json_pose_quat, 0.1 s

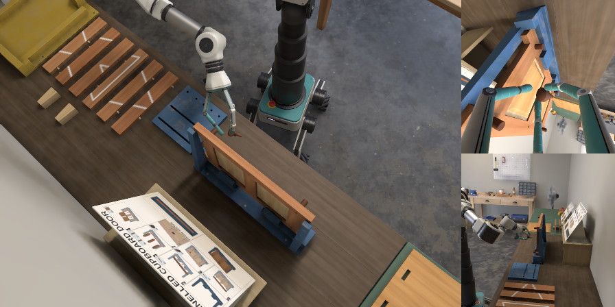R 551 -58 1014, 67 43 -60, -52 85 3, 30, tips 0 -21 199, 19 10 200, -19 10 200. Base. Camera 1041 252 2255, -31 -20 -93, -37 93 -8
{"arm": {"position": [0.551, -0.058, 1.014], "rotation": [0.428, -0.236, 0.862, 0.134], "gripper": 0.030, "thumb": [0.000, -0.021, 0.199], "index": [0.019, 0.010, 0.200], "middle": [-0.019, 0.010, 0.200]}, "base": [0.000, 0.000, 0.000]}

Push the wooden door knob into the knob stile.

{"arm": {"position": [0.559, -0.030, 1.038], "rotation": [0.382, -0.052, 0.895, 0.225], "gripper": 0.015, "index": [0.009, 0.009, 0.198], "middle": [-0.009, 0.008, 0.198]}}
